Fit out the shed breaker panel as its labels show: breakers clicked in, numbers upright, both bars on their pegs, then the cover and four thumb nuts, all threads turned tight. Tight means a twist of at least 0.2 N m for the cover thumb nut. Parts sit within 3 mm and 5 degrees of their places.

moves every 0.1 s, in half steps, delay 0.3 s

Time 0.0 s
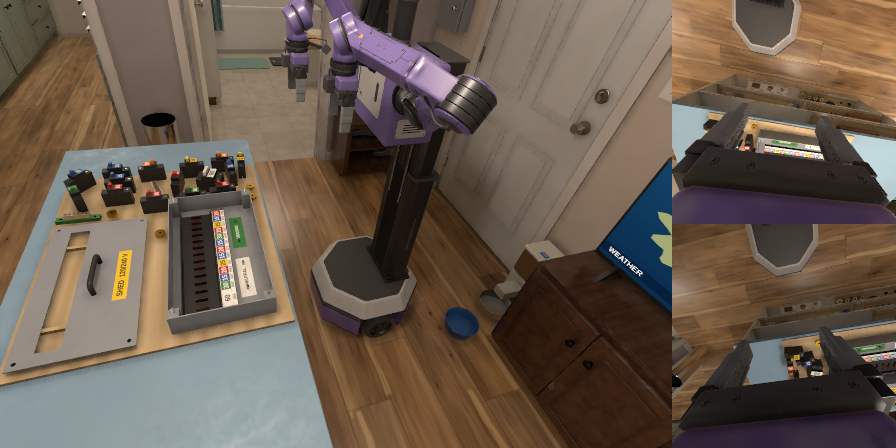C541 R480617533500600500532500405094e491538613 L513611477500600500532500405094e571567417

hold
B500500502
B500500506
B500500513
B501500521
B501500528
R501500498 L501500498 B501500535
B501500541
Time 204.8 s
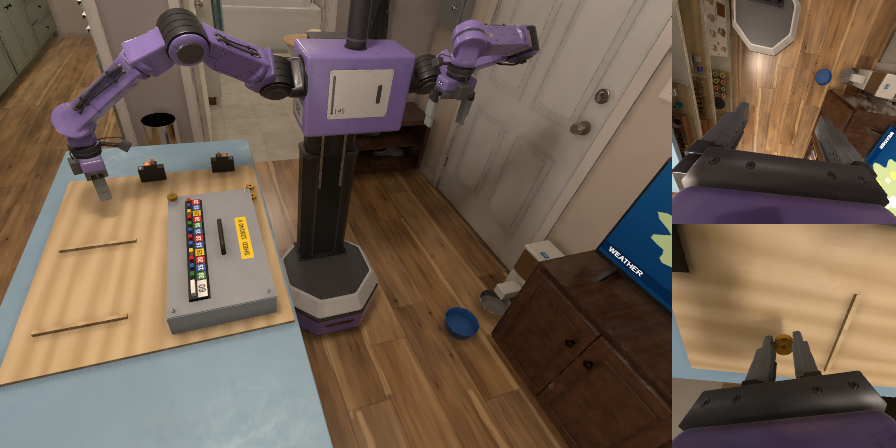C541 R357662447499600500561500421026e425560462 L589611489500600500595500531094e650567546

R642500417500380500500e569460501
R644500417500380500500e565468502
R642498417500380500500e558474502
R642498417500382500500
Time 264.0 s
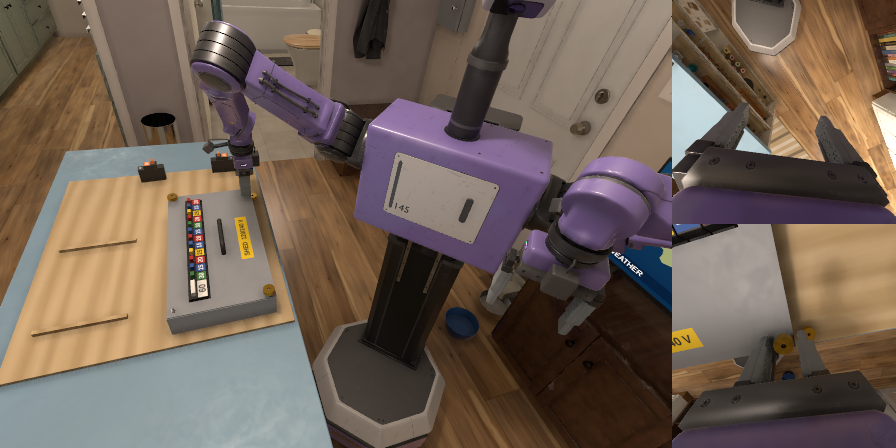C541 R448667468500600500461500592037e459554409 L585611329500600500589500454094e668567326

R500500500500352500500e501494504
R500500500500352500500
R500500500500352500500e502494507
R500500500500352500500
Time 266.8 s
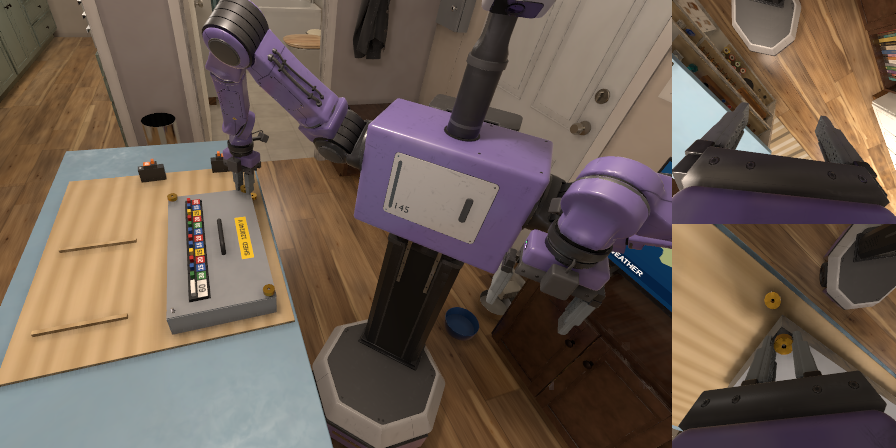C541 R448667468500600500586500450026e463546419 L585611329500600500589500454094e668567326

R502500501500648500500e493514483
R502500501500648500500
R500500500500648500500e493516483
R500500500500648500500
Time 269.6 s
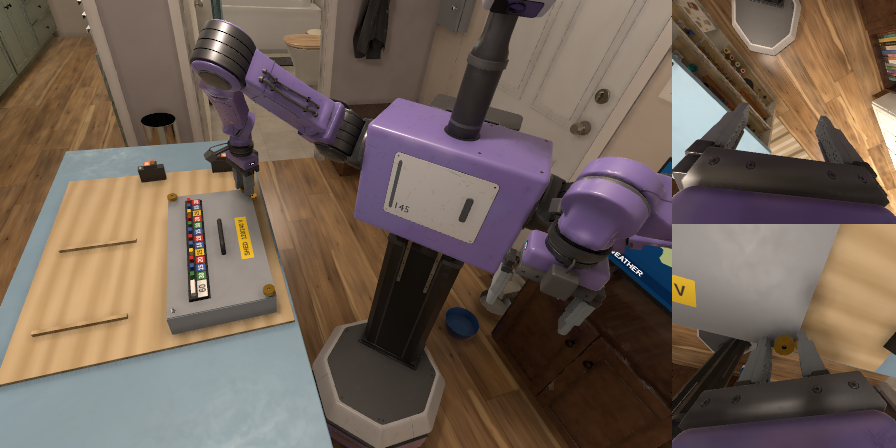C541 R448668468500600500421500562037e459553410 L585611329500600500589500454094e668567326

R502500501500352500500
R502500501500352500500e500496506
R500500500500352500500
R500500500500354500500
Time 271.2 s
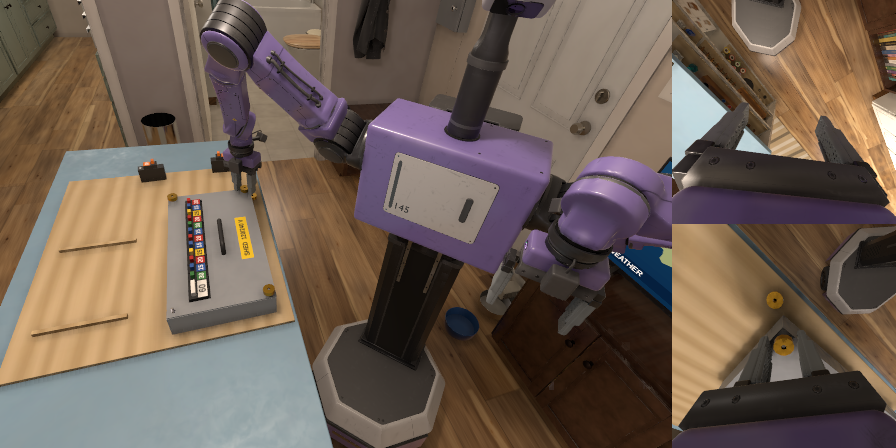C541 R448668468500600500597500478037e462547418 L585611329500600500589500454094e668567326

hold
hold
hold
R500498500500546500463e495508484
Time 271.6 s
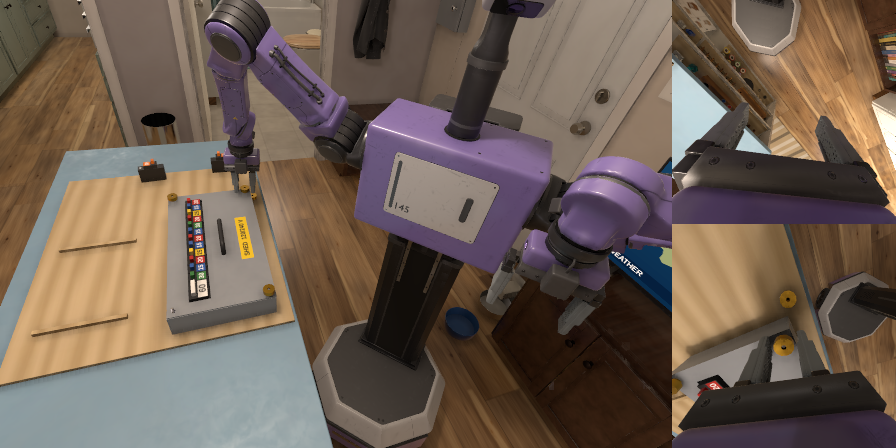C541 R448668468500600500599500510037e463545421 L585611329500600500589500454094e668567326

R500498500500590500500
R500500500500626500500
R500500500500634500500e491516476
R500500500500634500500
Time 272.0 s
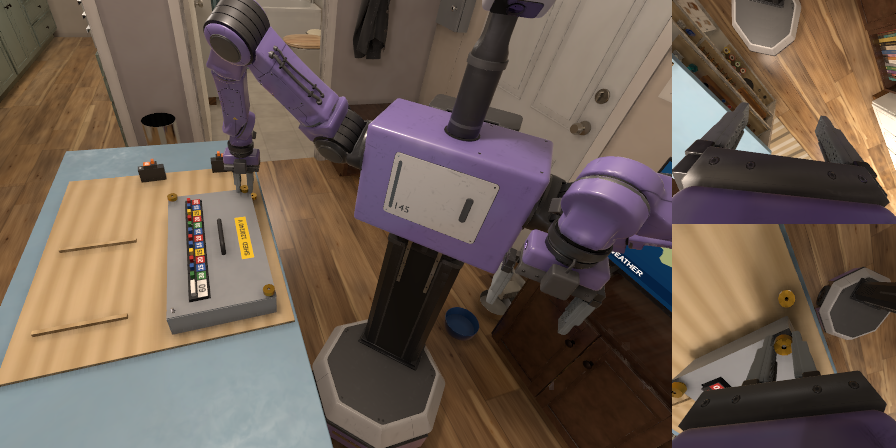C541 R448668468500600500600500497025e463545421 L585611329500600500589500454094e668567326

R500500500500634500500
R500498500500634500500e493514481
R500498500500634500500
R500498500500634500500
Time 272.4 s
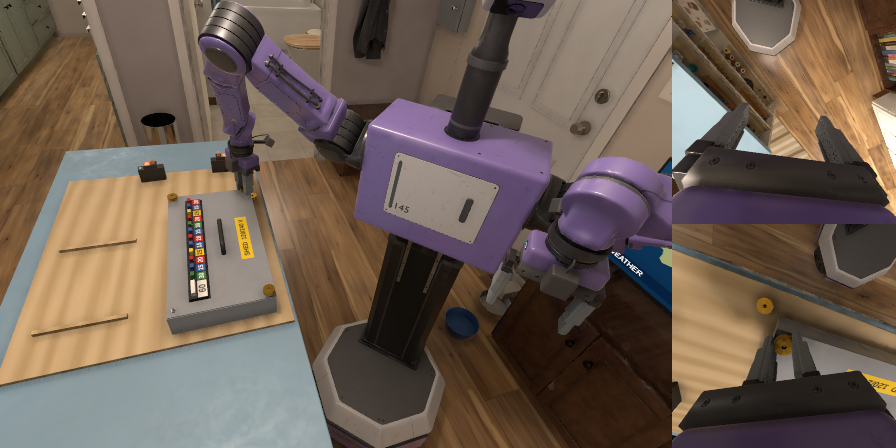C541 R448668468500600500568500426024e461548416 L585611329500600500589500454094e668567326

R500498500500636500500e496510486
R500498500500636500500
R500498500500634500500e496512486
R500498500500634500500
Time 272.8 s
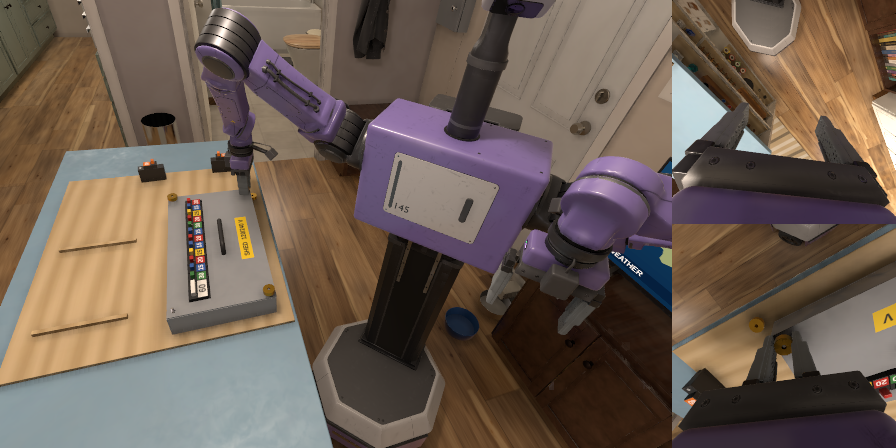C541 R448668468500600500493500400024e460550414 L585611329500600500589500454094e668567326

R500498500500634500500
R500498500499634502500e498506493
R500498500499634502500
R499498502499634502500e497508491
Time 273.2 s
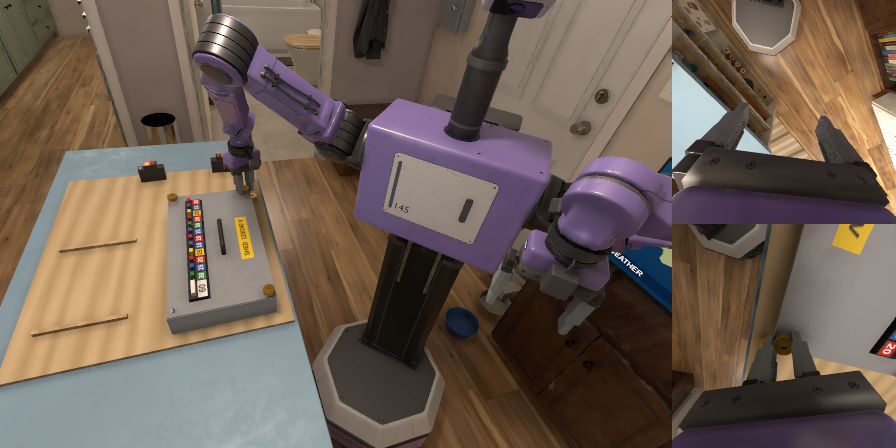C541 R448668468500600500422500437024e459552412 L585611329500600500589500454094e668568326

R500498500499636502500
R500498500499636502500
R500498500499636502500e499504496
R500498500499634502500
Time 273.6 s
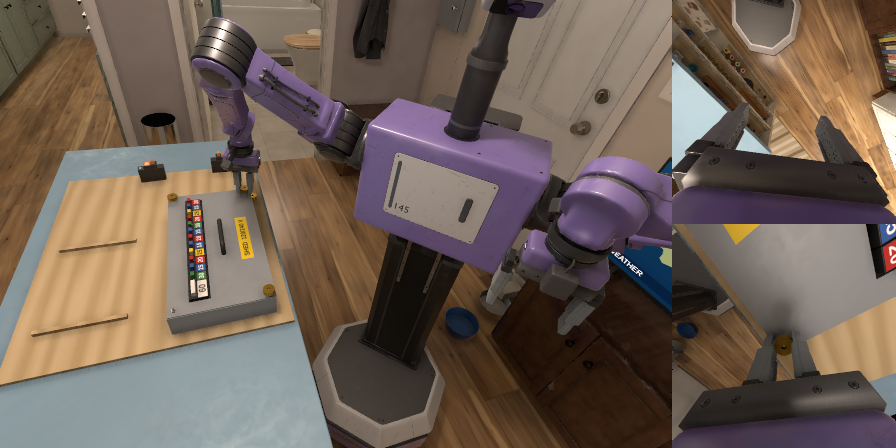C541 R448668468500600500401500513024e459553410 L585611329500600500589500454094e668567326

R500498500499630502500
R500498500500608500500e499502497
R500498500500584500500
R502498501500564500500
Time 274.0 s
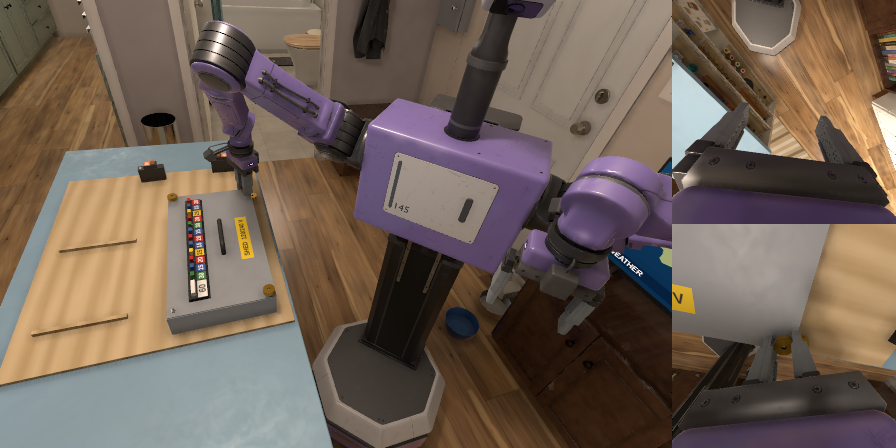C541 R448668468500600500442500581024e459554409 L585611329500600500589500454094e668567326

R502498501500558500500
R502498501500558500500
R500498500500558500500e499504496
R500498500500558500500
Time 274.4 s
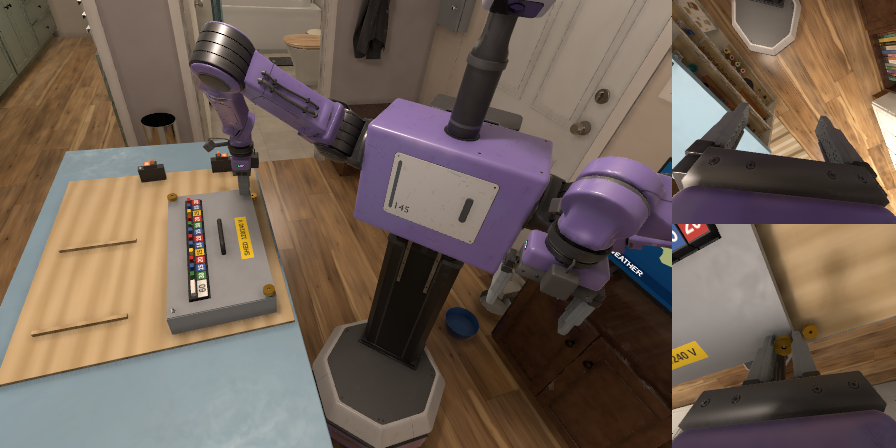C541 R448668468500600500490500599024e458554409 L585611329500600500589500454094e668567326

R500498500500556500500
R500498500500558500500
R500498500500556500500
R500500500500488500500e500500500
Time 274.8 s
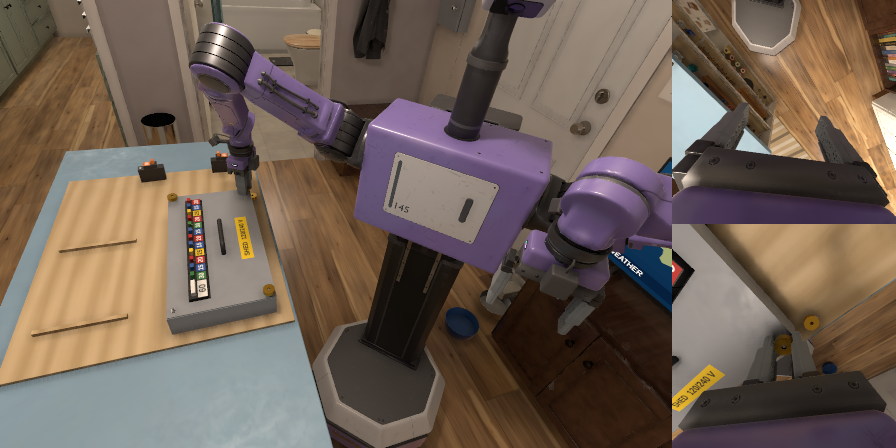C541 R448668468500600500524500597024e458554409 L585611329500600500589500454094e668567326

hold
hold
hold
hold
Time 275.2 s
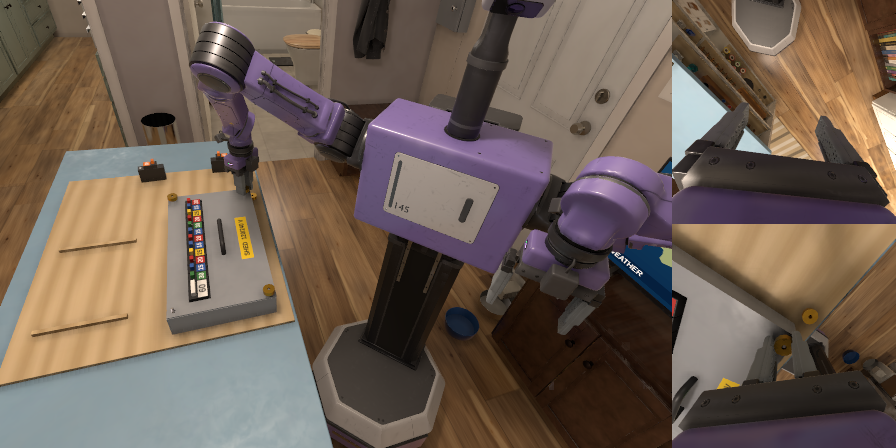C541 R448668468500600500539500592025e458554409 L585611329500600500589500454094e668567326

R502498501500498500516
hold
R502494501
R500488500
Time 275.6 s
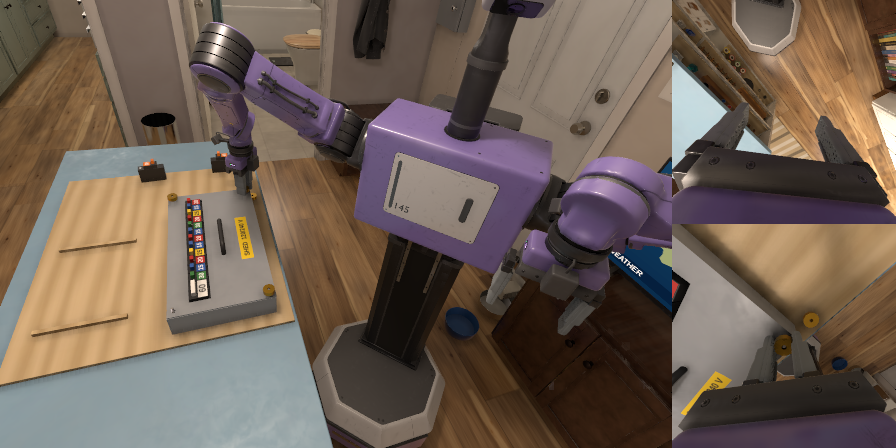C541 R448668468500600500532500595024e458554409 L585611329500600500589500454094e668567326

R500466500
R500442500500494500500
R501422509500470500500
R505420518500438500500e533476481
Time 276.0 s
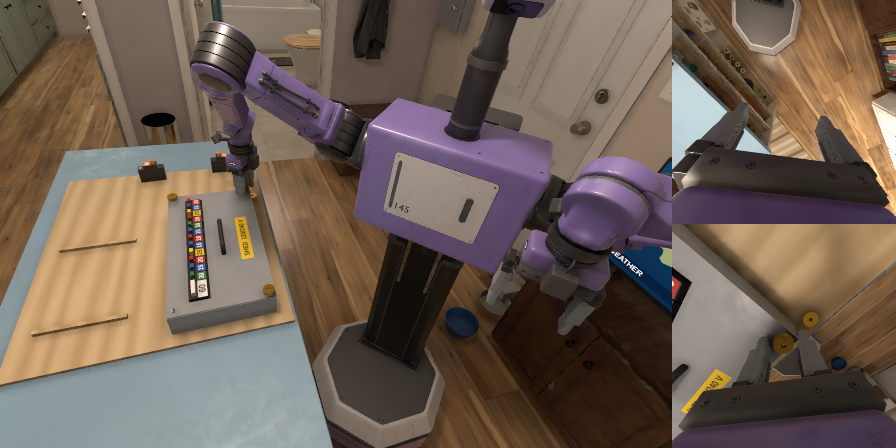C541 R448667468500600500531500595040e459554409 L585611329500600500589500454094e668567326

R508444528500408500500e516482501
R507472532500390500500e502488520
R508494534501382498500
R508502536501382498500
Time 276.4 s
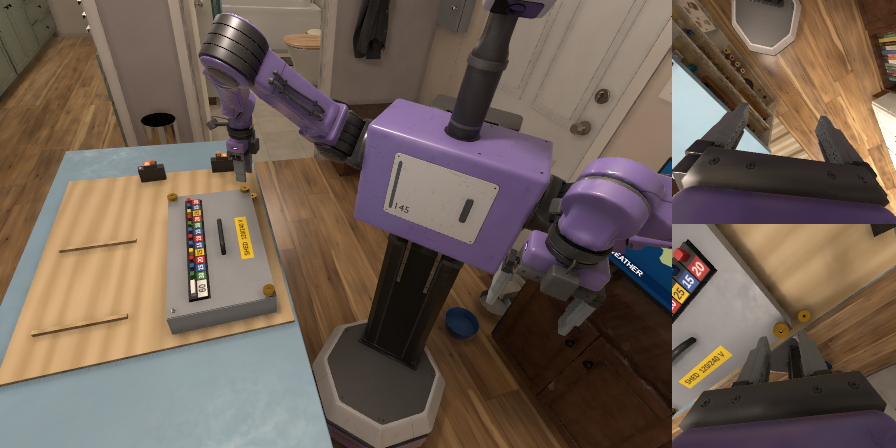C541 R448654470500600500510500600040e464550405 L585611329500600500589500454094e668567326

R508510534500382500500
R509518532500388500500e487494548
R507538525500414500500e479504546
R503550516500444500500e475514540
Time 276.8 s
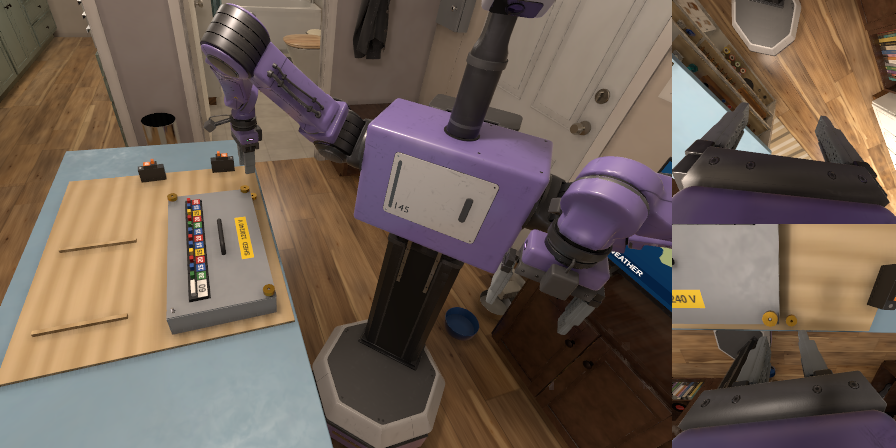C541 R450652476500600500443500582040e464547409 L585611329500600500589500454094e668567326

R500544506500474500500e482512530
hold
hold
hold
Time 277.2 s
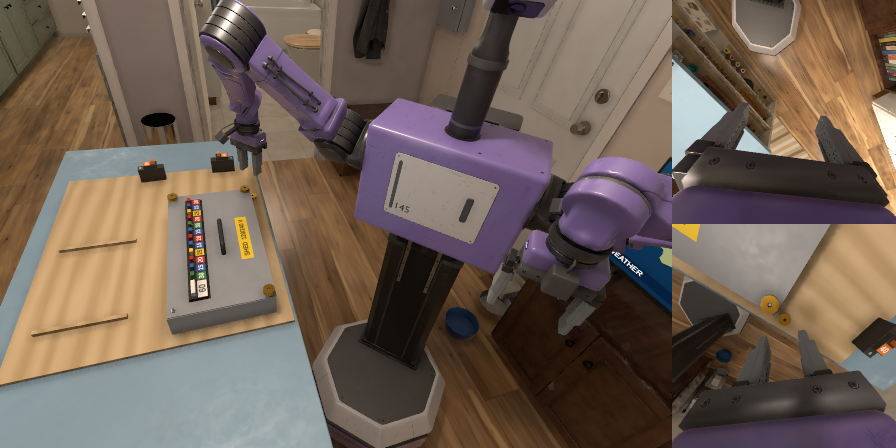C541 R451659480500600500411500546040e461547418 L585611329500600500589500454094e668567326

hold
hold
hold
hold
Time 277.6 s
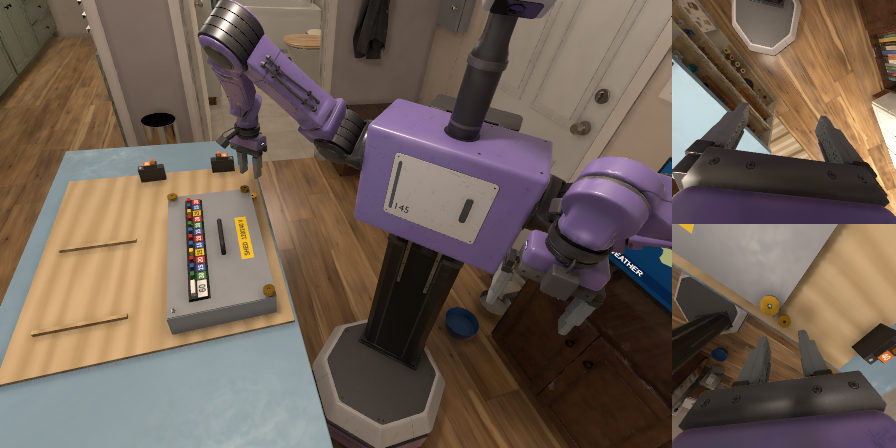C541 R451660480500600500410500544040e460548420 L585611329500600500589500454094e668568326

R499532502
R499564502
R500598500
R497608501
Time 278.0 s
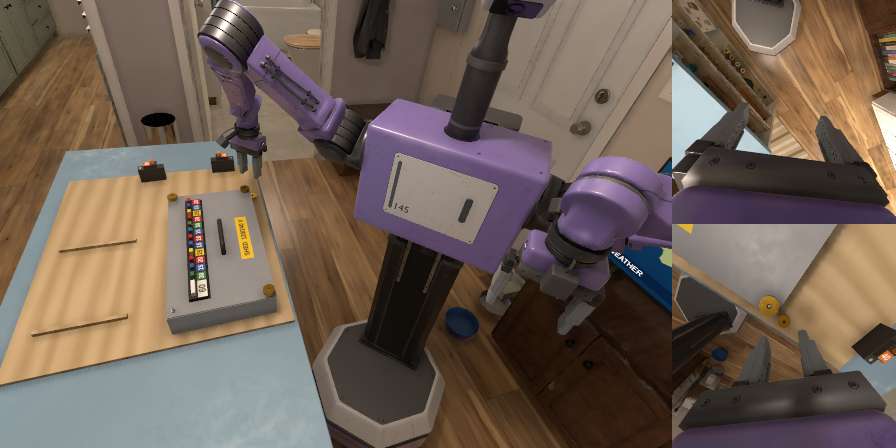C541 R450660480500600500410500544040e460548420 L585611329500600500589500454094e668568326

R498596499
R500570500
R503538499
hold
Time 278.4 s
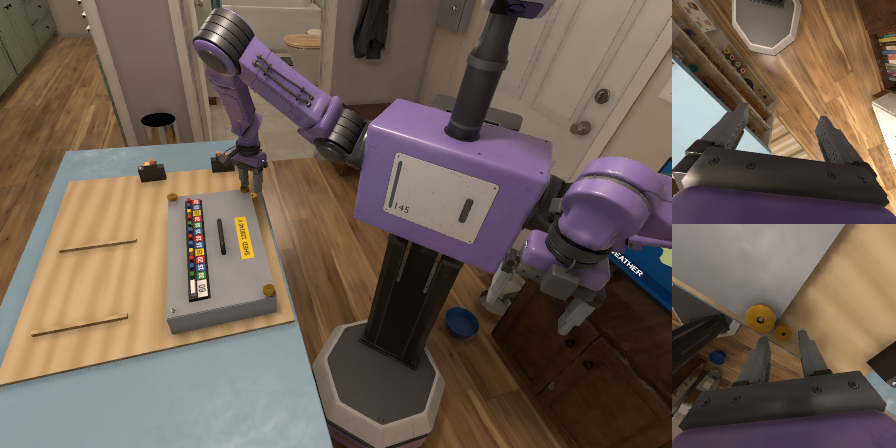C541 R450677480501600500410501544040e455553429 L585611329500600500589500454094e668568326

hold
R500498500502500501460
hold
R498500499500500500500
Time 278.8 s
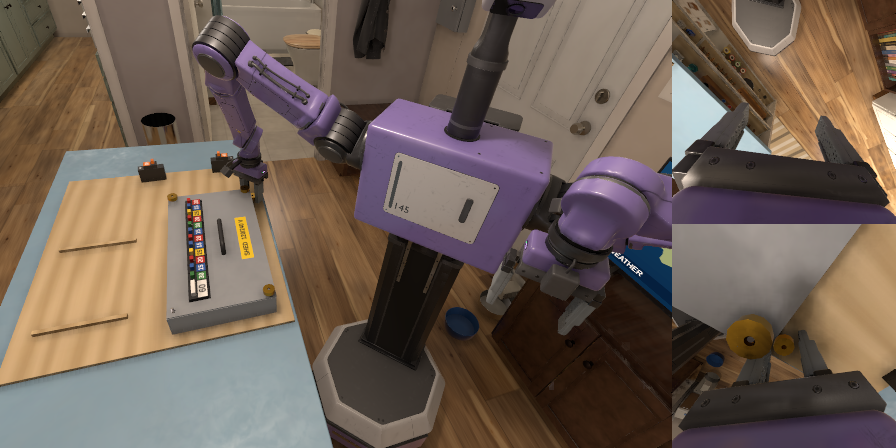C541 R451684480500600500410500544040e452558435 L585611329500600500589500454094e668568326

R500500500
R500494500
R499462502e510484469
R499420502e525462441
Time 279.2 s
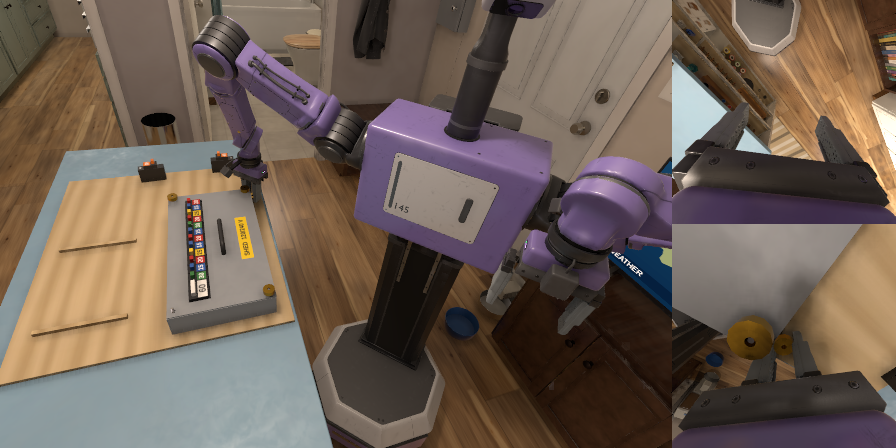C541 R450684480500600500410500544026e452558435 L585611329500600500589500454094e668568326

R500370500e545444411
R500344487500490500500e564436398
R495364456500452500500e575440396
R489408421501408498500
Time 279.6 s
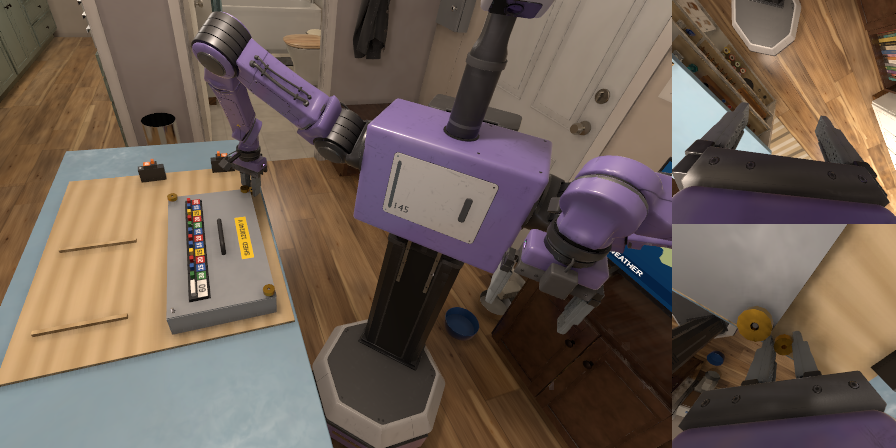C541 R450676480500600500410500544026e453555431 L584611330500600500589500454094e668568326

R484458392499374497500
R480484383499360497500
R482498379498356499500e571470453
R482500379498354499500
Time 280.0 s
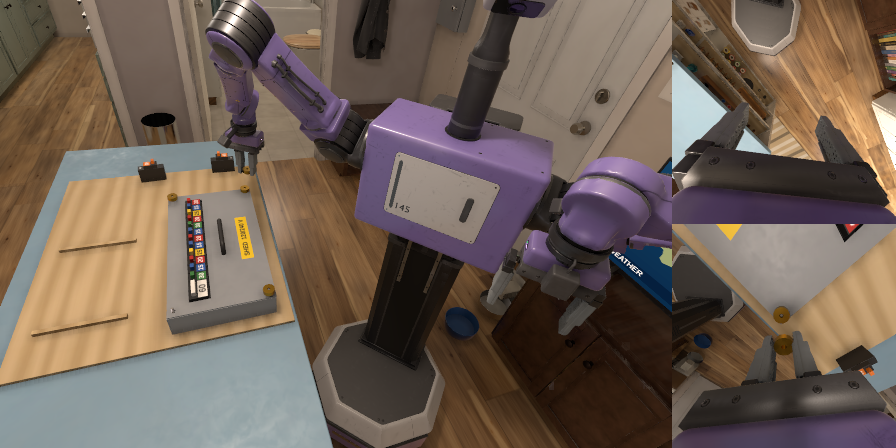C541 R449654472500600501401499512026e465545413 L585611329500600500589500454094e668567326

R482500377498356499500
R480498376498356499500
R482500379498356499500e555480486
R482500379498356499500e547484492
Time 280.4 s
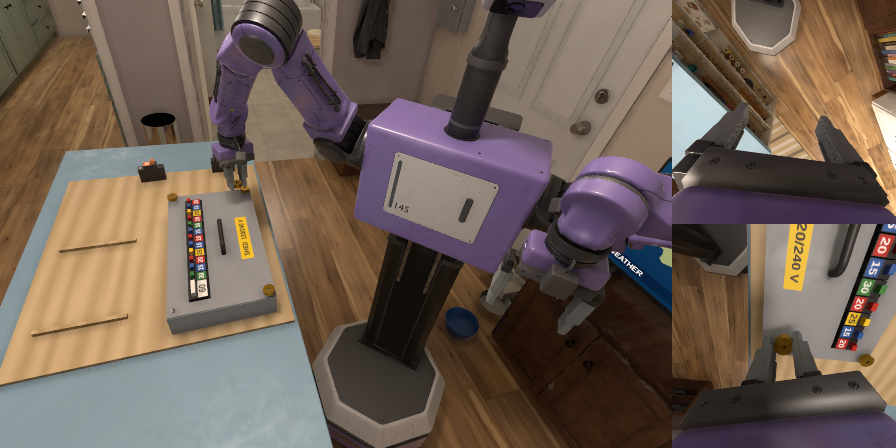C541 R446653451500600501426501433026e478539403 L585611329500600500589500454094e668567326

R480500378498356499500e537488495
R480500376498356499500e529488503
R480500376497354501500e519490506
R480500376497354501500e508494509
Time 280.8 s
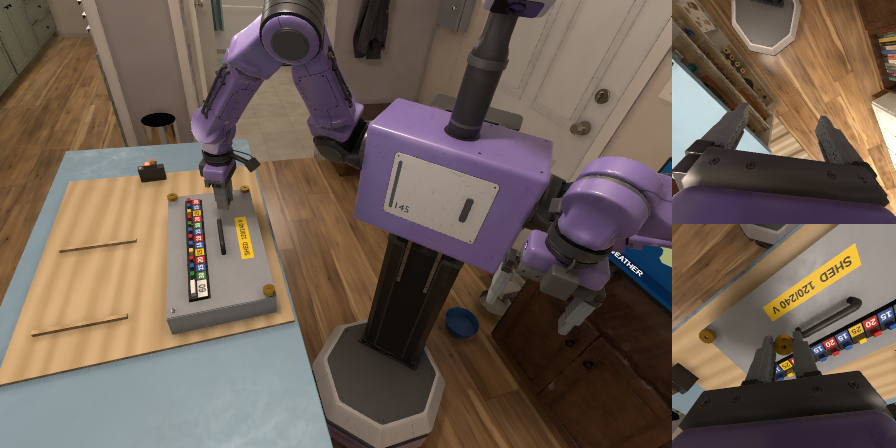C541 R443653430501600501504501400026e489536400 L585611329500600500589500454094e668567326

R480498378498356499500e499496508
R480498378498356499500e489500507
R480500378498356499500e481504507
R482500377498356499500e473508504
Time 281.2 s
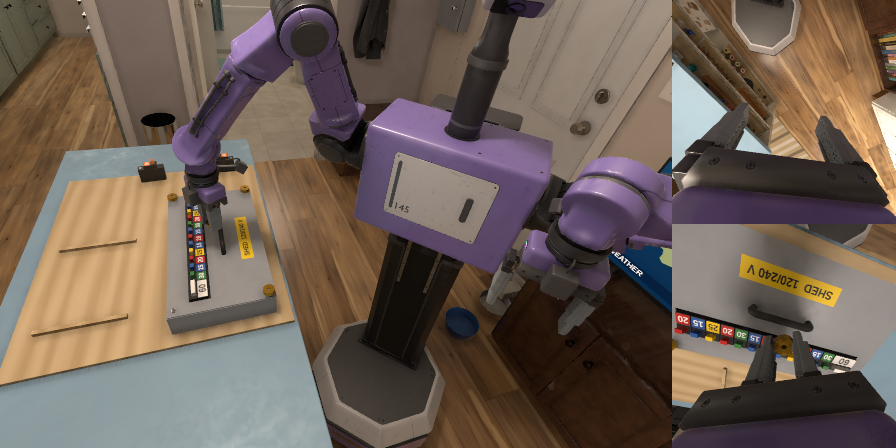C541 R439653409500600501579500439026e493534400 L585611329500600500589500454094e668567326

R480500378498358499500e468512502
R482498379498358499500e460516500
R481500381498358499500e454520498
R482502383497362501500e453526496
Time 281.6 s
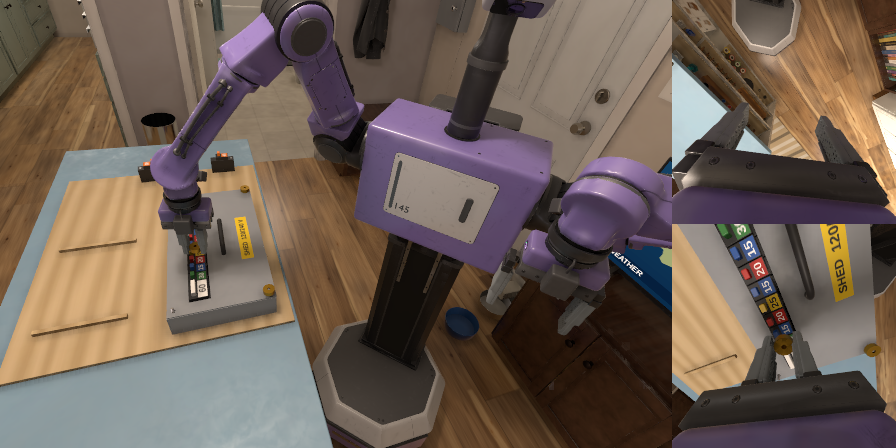C541 R436653388500600501598499522026e490535401 L585611329500600500589500454094e668567326

R483510400497384501500e454530492
R487516422497412501500e459530489
R493514456498448499500e473520493
hold
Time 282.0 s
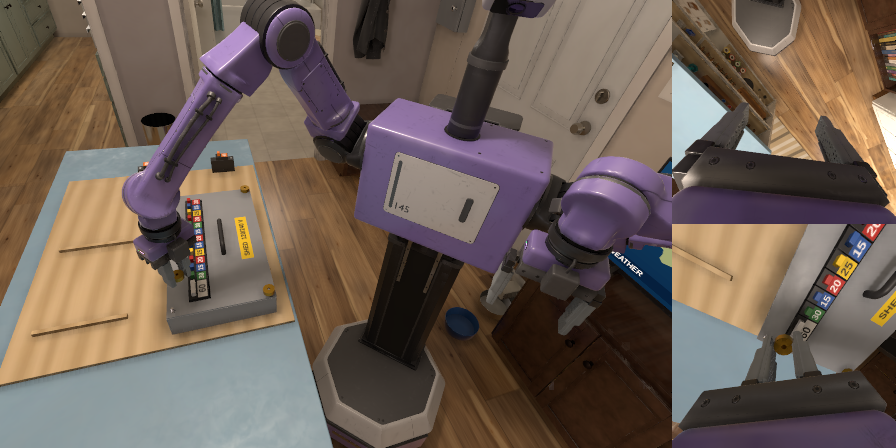C541 R433654367500600501547499588026e483538400 L585611329500600500589500454094e668567326

hold
hold
hold
R500500500
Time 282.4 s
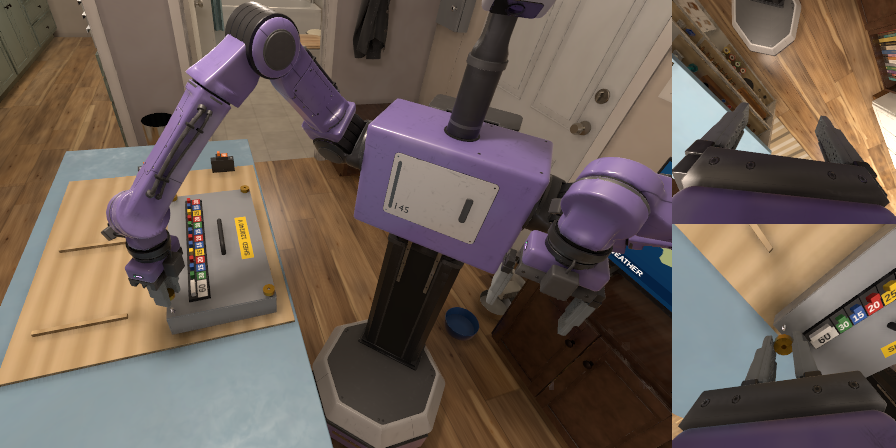C541 R431656359500600500518500598026e478542398 L585611329500600500589500454094e668567326

hold
hold
hold
R498518499
R496538501
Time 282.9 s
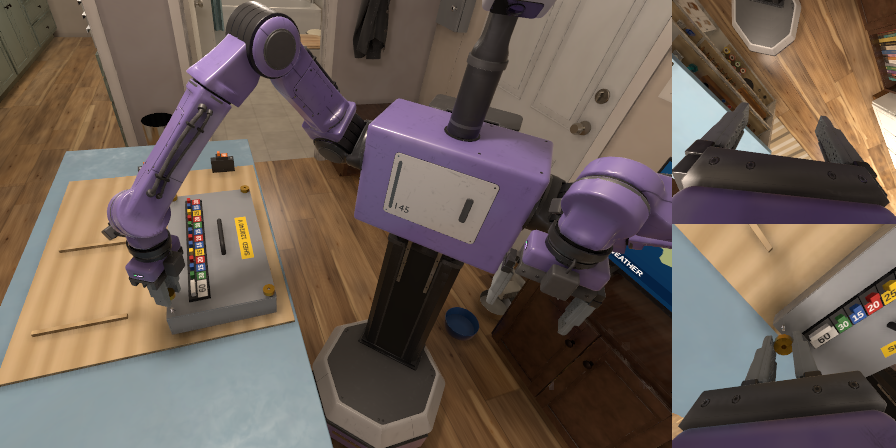C541 R431656359500600500518500598026e477542399 L585611329500600500589500454094e668567326

R496546501
R498540499
R500528500
R502520501499498502500
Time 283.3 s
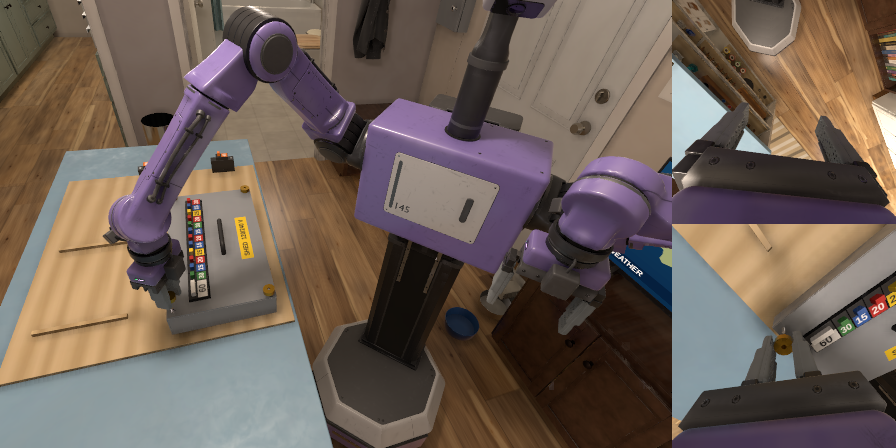C541 R431660359500600500518500598026e476544397 L585611329500600500589500454094e668567326

R500516500499496502500
R500516500500492500500
R500516500500488500500
R498512499500486500500
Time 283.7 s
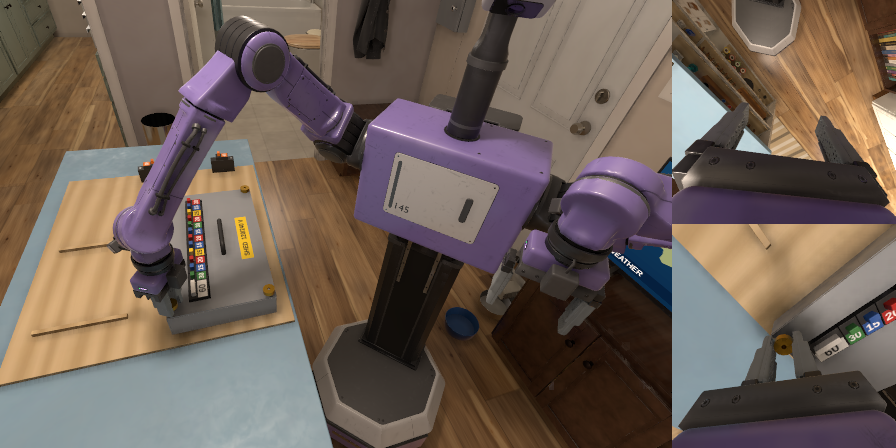C541 R431665359500600500518500598026e474547396 L585611329500600500589500454094e668567326

R500506500500488500500
R500504500
hold
hold
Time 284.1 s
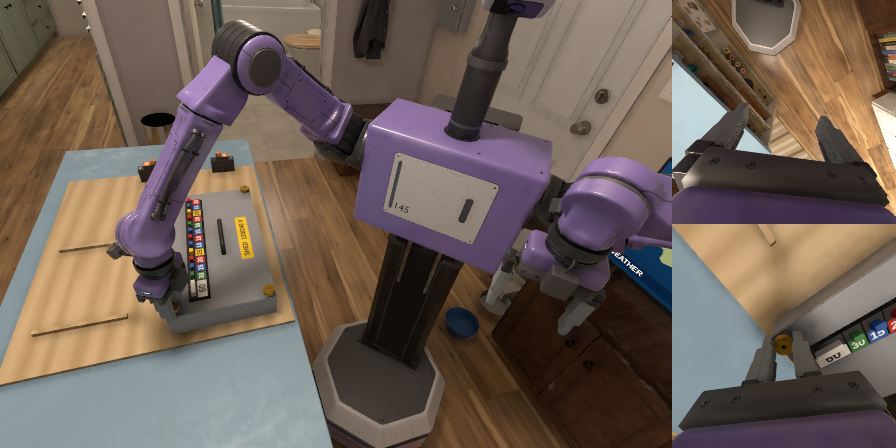C541 R431667359500600500511500599026e472548395 L585611329500600500589500454094e668567326

R500504500500550500500
R500504500500600500500e530504463
R500504500500640500500
R500504500500648500500
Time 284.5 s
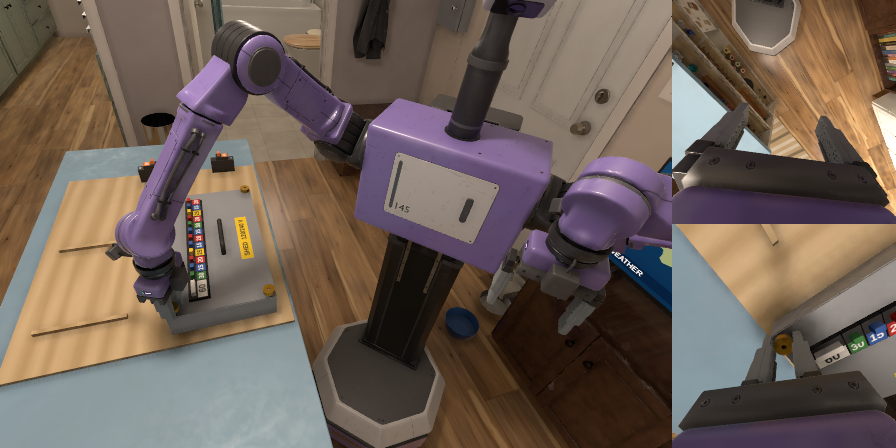C541 R431667359500600500509500600026e472549396 L585611329500600500589500454094e668567326

R500504500500650500500
R500504500500650500500e542516453
R500504500500650500500
R499504502500650500500
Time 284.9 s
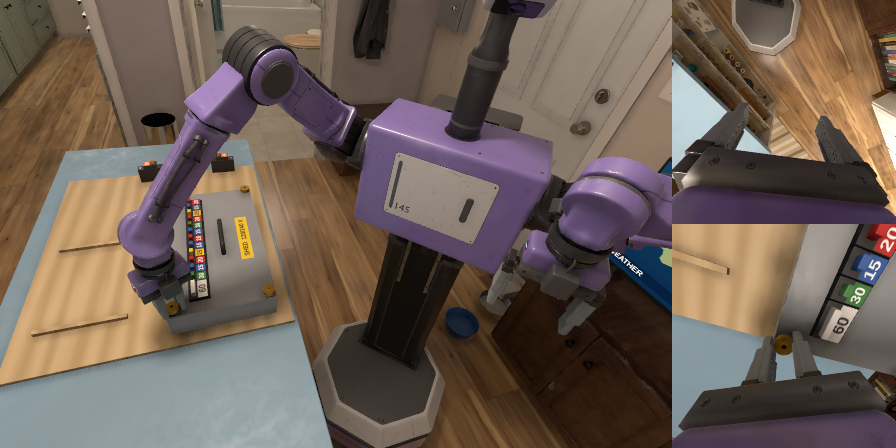C541 R431667359500600500577500564026e477549389 L585611329500600500589500454094e668567326

R499504502500650500500
R499504502500650500500e535524461
R499504502501650498500
R499504502501650498500
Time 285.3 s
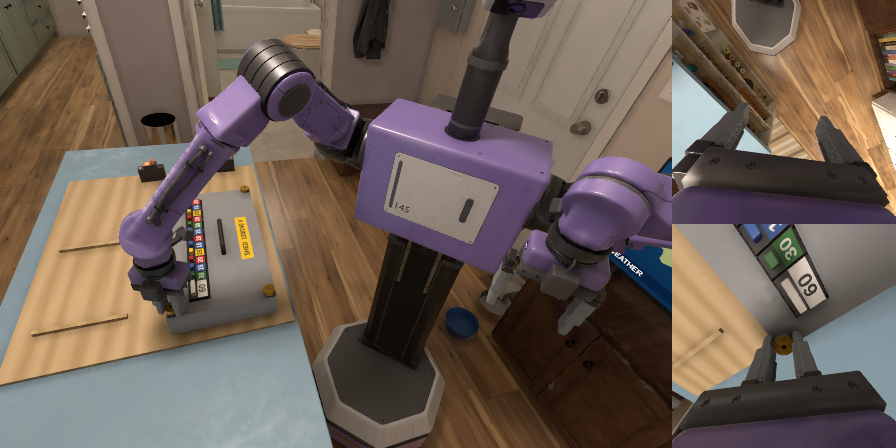C541 R431667359500600500598500479026e484552382 L585611329500600500589500454094e668567326

R499504502500650500500e526526471
R499504502500650500500
R499504502500650500500
R500504500500650500500
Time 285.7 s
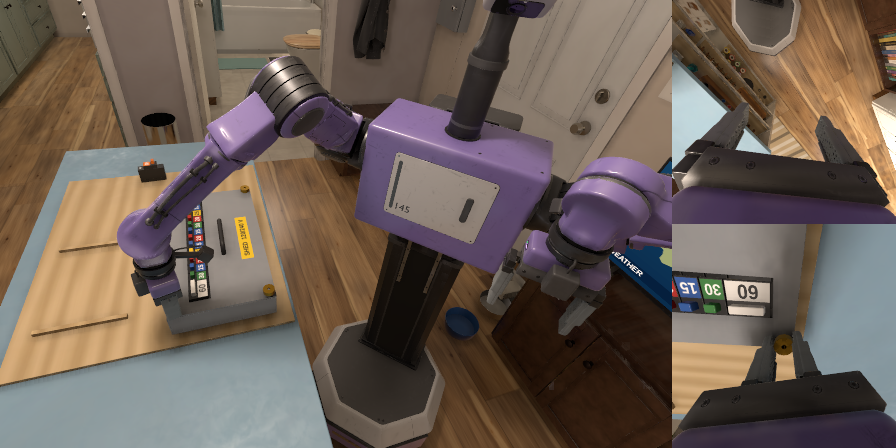C541 R431667359500600500545500410026e490555376 L585611329500600500589500454094e668567326

R500502500500650500500
R500502500500650500500e501502498
R502502501498650499500
R502502501498650499500e494494506
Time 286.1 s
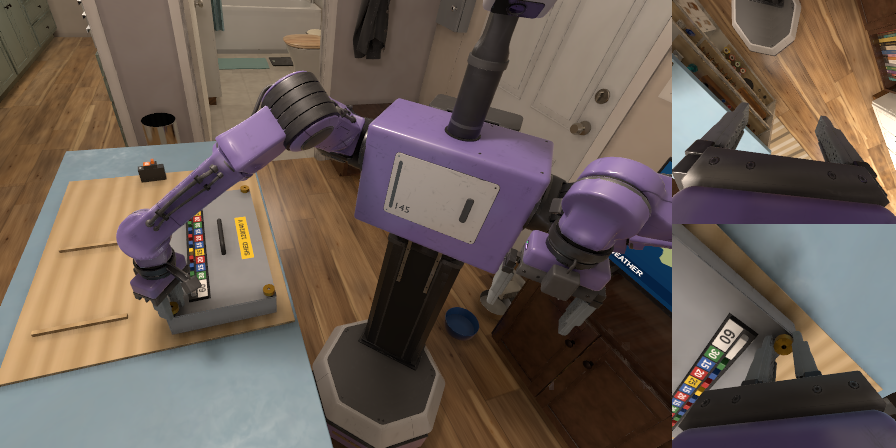C541 R431667359500600500458500409026e494558373 L585611329500600500589500454094e668567326

R502502501498648499500
R502500501500646500500e497498503
R500500500500632500500
R500500500500602500500
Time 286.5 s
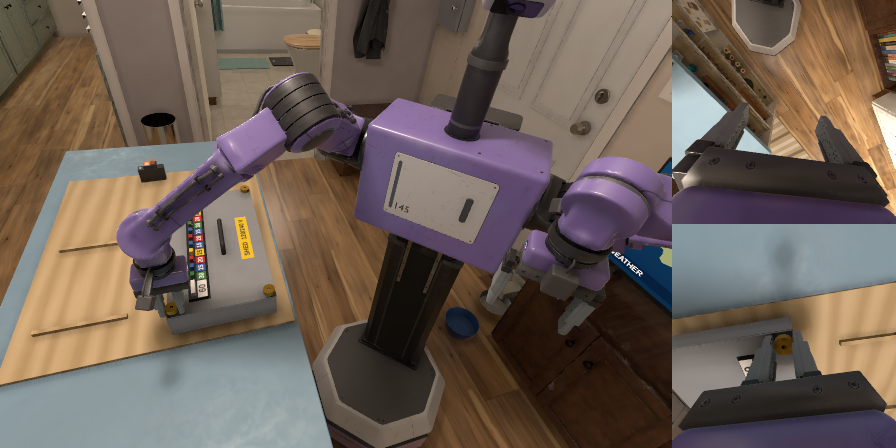C541 R431667359500600500403500477026e495559372 L585611329500600500589500454094e668567326

R500500500500530500500
R500500500500454500511
R500500500500392500500
R500500500500364500500
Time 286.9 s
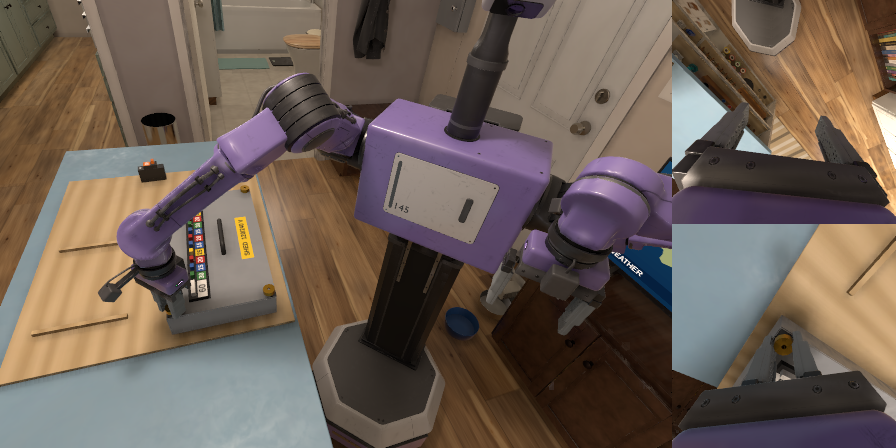C541 R431667359500600500413500549026e495559372 L585611329500600500589500454094e668567326

R500500500500354500500e476480522
R500498500500354500500
R500498500500354500500
R500498500500352500500
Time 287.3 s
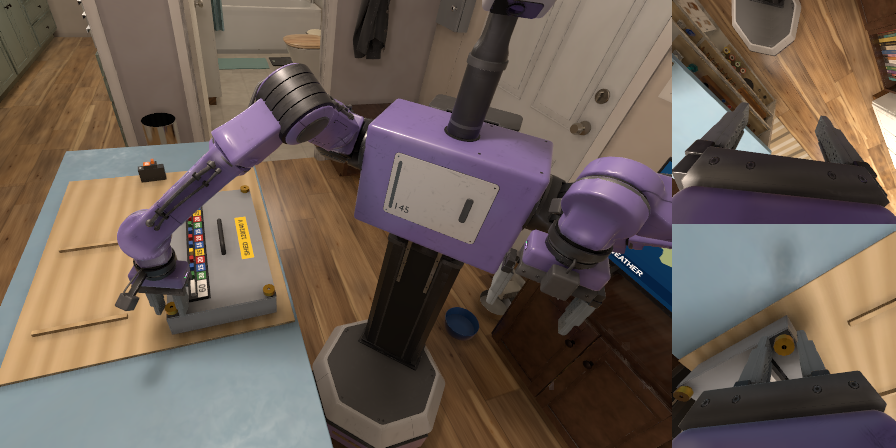C541 R431667359500600500400500490037e492557374 L585611329500600500589500454094e668567326

R500498500500352500500
R499498502500352500500e468484534
R500498500500352500500
R500500500500352500500
